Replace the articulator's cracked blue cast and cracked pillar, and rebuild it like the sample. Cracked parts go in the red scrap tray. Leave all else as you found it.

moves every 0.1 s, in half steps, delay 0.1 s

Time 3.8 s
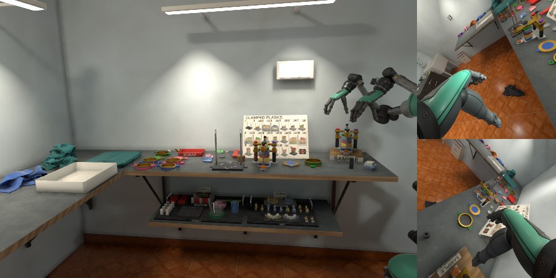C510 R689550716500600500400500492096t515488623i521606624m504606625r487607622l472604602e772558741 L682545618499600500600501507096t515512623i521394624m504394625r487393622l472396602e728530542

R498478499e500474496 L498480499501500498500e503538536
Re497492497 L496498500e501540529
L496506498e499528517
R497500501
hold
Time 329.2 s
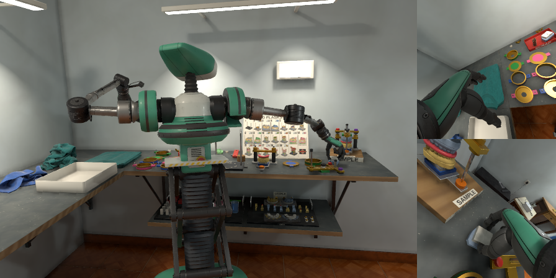C510 R683616701501600499598499478038t514516624i524566625m507573626r490540561l479540556e606543643 L385541702500600500515500401096t515512623i521394624m504394625r487393622l472396602e353525608

R500486500t501513498i499497499m499492497l500500498
R493470501502492501500i499493499m500496500r500501497l500501498
R483450499502478501500t500507499i499494499m500497500l500501498
R467440497500458500500
R450436495500436500500r500501499l500501498
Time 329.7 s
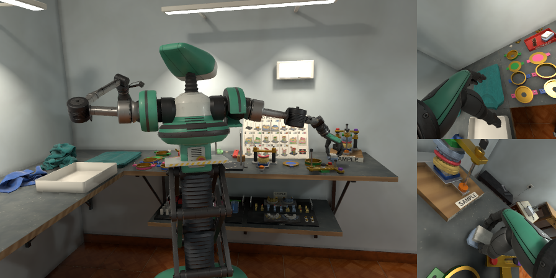C510 R681609701500600500599500488034t515519624i523567625m506568625r490541558l478541553e606546637 L385541703500600500515500401096t515512623i521394624m504394625r487393622l472396602e353525608

R432446496500416500500t501509499
R422458496501400498500i500494498r500501499
R416470498501392498500r500501499e464542420
R414476499500390500500e468534441
R411478500499390502500i499495499r499501499
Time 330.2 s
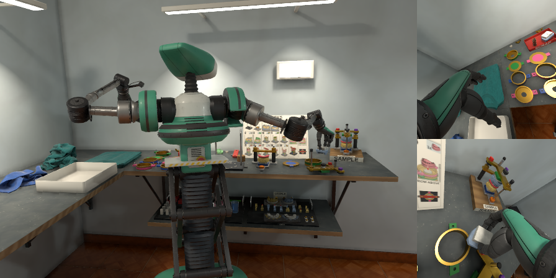C510 R663598700501600499578500562034t514518624i524566625m506568625r490542556l478541551e600556614 L385541702500600500515500401096t515512623i521394624m504394625r487393622l472396602e353525608

R410478502499390502500
R410478502501390503500
R410478502501388503500
R410478502501388503500
R410476502501388503500e518488531
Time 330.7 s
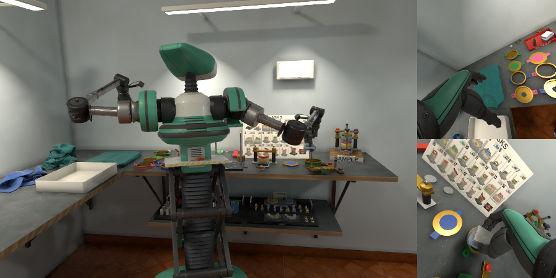C510 R641593699502600499495501600034t514518624i524567625m506568625r489543556l478542551e597559608 L385541702500600500515500401096t515512623i521394624m504394625r487393622l472396602e353525608

R410476502501390503500e522482537
R410478502498390504500e526472543
R410478502498390504500
R410476502498388504500
R410476502499390502500e524460551
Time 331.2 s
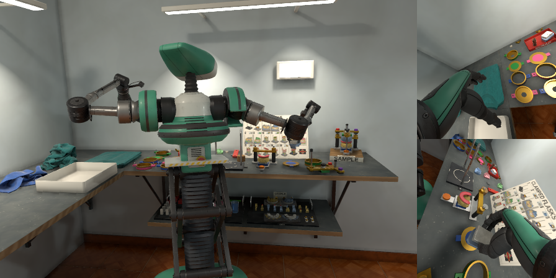C510 R619587699502600500416501554034t514518624i524567625m506568625r489543556l478542551e601555616 L385541702500600500515500401096t515512623i521394624m504394625r487393622l472396602e353525608

R411478500497390501500e524454553
R409482500497390501500e520456556
R411486500497390501500e515462558
R411498500497390501500t500508499
R411512500497390503500
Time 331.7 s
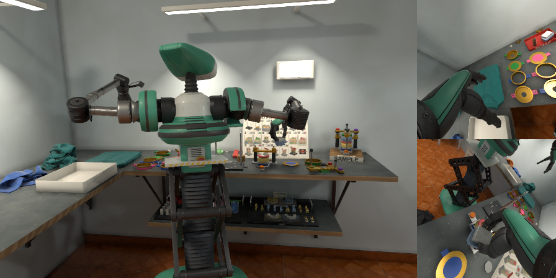C510 R598583698502600501407502463034t514518624i524567625m506568625r489543556l478542551e606545629 L385541702500600500515500401096t515512623i521394624m504394625r487393622l472396602e353525608

R416530500497396503500
R422544500497404501500
R437550500497422501500
R457542500497446501500
R477526499499470502500
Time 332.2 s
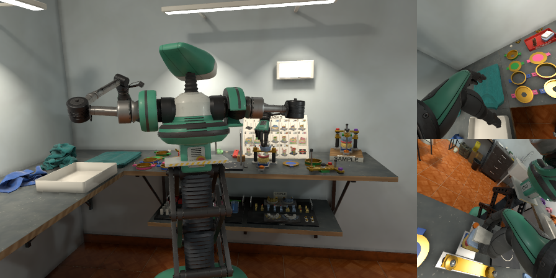C510 R579592698501600499464499407034t514518624i524567625m506568625r489543556l478542551e607536644 L385541703500600500515500401096t515512623i521394624m504394625r487393622l472396602e353525608

R490510498
hold
hold
hold
R502502501500508500500
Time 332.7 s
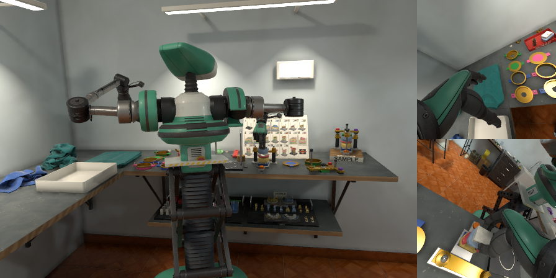C510 R577595697500600499472499404034t514518624i524567625m506568625r489543556l478542551e607535647 L385541702500600500515500401096t515512623i521394624m504394625r487393622l472396602e353525608

R501506503501512498500
R502508501499510497500
R500508500
R500508500500502500500
R500508500
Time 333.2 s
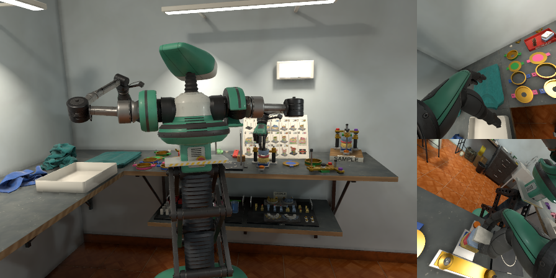C510 R577597698501600499466499406034t514518624i524567625m506568625r489543556l478542551e607535647 L385541702500600500515500401096t515512623i521394624m504394625r487393622l472396602e353525608

R500506500
R500504500
hold
hold
hold
Rt501504500i500497500m500499500
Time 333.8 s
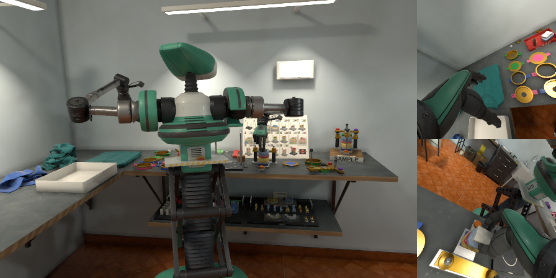C510 R577598698501600499466499406034t514518624i524567625m506568625r489543556l478542551e607535647 L385541702500600500515500401096t515512623i521394624m504394625r487393622l472396602e353525608

Rt501500500i500499500m500499500
Rt500499500i500501500m500501500
Rt500499500i500502500m500502500
Rt500498500i500503500m500503500
R500496500t500497500i500503500m500503500
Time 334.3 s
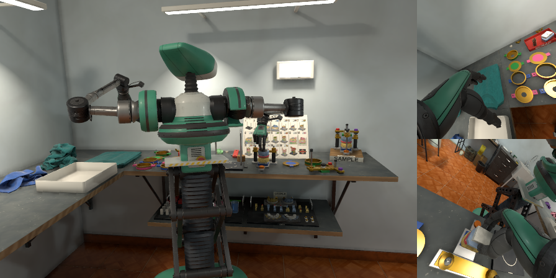C510 R577598698501600499466499406038t514516624i524568626m506570625r489543556l478542551e607535647 L385541702500600500515500401096t515512623i521394624m504394625r487393622l472396602e353525608

R500490500t500493500i500511500m500511500r500500503l500499503
R500480500t501489500i500516500m500515500r500499504
R501466498t501485500i500520500m500519500r500498507l501498506
R501458498t501490500l501499504
R499462497t500496500r500500504l500500503
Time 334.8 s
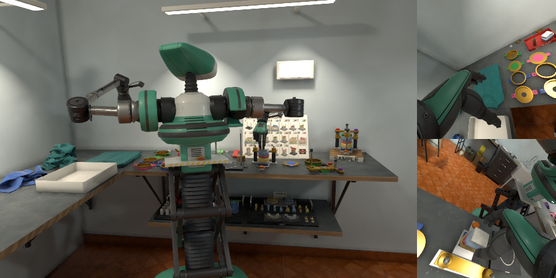C510 R577593698501600499466499406070t515503625i524588626m506588626r490541561l478540555e607535646 L385541703500600500515500401096t515512623i521394624m504394625r487393622l472396602e353525608

R500472500r500500502l500500502
R500486500r500500502
hold
Rr500500502l501500501
Rl501500501
hold
R507498499500506500500t500494500i500507500m500507500
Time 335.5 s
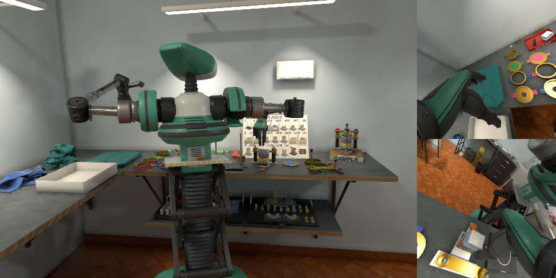C510 R577588698501600499466499406076t515501625i524592626m506592625r490541566l478539559e607535646 L385541702500600500515500401096t515512623i521394624m504394625r487393622l472396602e353525608

R520498493500518500500t500488499i500512499m500512500
R541496484500538500500t500488499i500512499m500512500e503518460
R564496476502562501500e502524432
R586494468502582501500e497532417
R601494464502596501500m500501500
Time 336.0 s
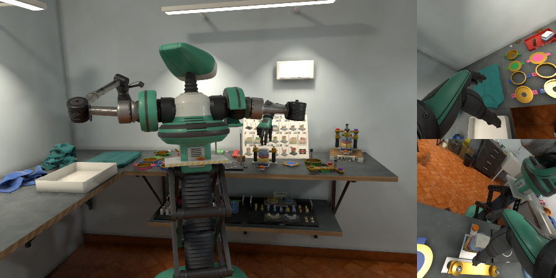C510 R584587695501600499444499417096t515489623i524605624m506605626r490541566l479539559e607539638 L385541703500600500515500401096t515512623i521394624m504394625r487393622l472396602e353525608

R608494458500602500500
R610494459500604500500e479542424
R609492461500606500500e479530435
R607492460500606500500e479524441
R607498460501604498500e480518449
